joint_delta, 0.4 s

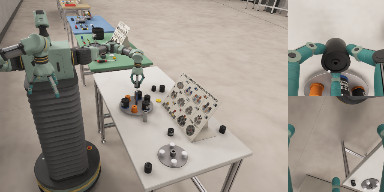R joints 109 15 -75 105 -113 129 139, 383 -10 321, 0 0 -100, 0 100 0, 142, tips 0 -82 147, 71 41 147, -71 41 147. L joints 98 142 -97 115 -133 110 36, 14 620 76, 0 0 -100, -15 99 0, 40, tips 0 28 146, 25 -14 146, -24 -14 146. Torso joints 382. Base. Camera 1415 73 866, -78 34 -52, 37 93 5

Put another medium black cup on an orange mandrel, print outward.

R495500499503497497503500i500500500m500500500 L507425566615489614663485t500484494i480511491m520512490 T504 B500500500
